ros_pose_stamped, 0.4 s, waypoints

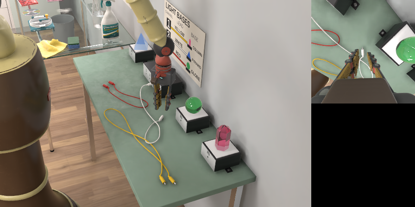R 653 77 75, 0 1 -100, 87 -49 0, 28. Base. Camera 505 -1249 1026, 7 81 -58, 100 -8 1
pose: {position: {x: 0.6528, y: 0.0774, z: 0.0748}, orientation: {x: -0.862, y: -0.507, z: -0.003, w: 0.001}}
gripper: {position: 0.0282}
base: {forward: 0.0000, left: 0.0000, turn_left: 0.000}

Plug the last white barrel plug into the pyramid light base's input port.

pose: {position: {x: 0.6500, y: 0.0699, z: 0.0212}, orientation: {x: -0.862, y: -0.507, z: -0.003, w: 0.001}}
base: {forward: 0.0000, left: -0.0001, turn_left: 0.000}
